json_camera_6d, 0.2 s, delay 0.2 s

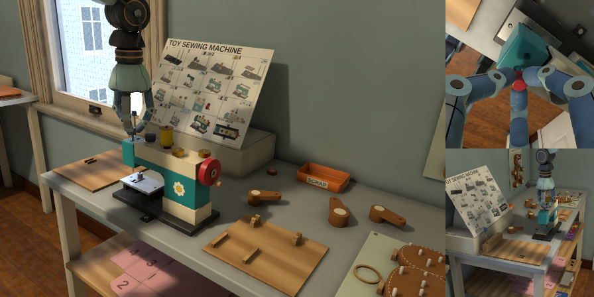R -211 -49 805, -5 93 37, 86 23 -46, 10, tips 0 -13 146, 11 6 146, -12 6 146. Base. Camera 435, 5 -93 -37
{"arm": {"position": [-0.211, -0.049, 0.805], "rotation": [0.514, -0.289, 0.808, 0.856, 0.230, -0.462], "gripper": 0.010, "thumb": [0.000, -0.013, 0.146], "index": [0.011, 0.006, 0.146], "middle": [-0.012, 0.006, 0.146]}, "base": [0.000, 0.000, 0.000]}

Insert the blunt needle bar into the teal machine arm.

{"arm": {"position": [-0.211, -0.036, 0.810], "rotation": [0.513, -0.301, 0.804, 0.858, 0.203, -0.472], "gripper": 0.000, "thumb": [0.000, -0.004, 0.141], "index": [-0.001, 0.000, 0.139], "middle": [0.001, -0.002, 0.138]}, "base": [0.000, 0.000, 0.000]}
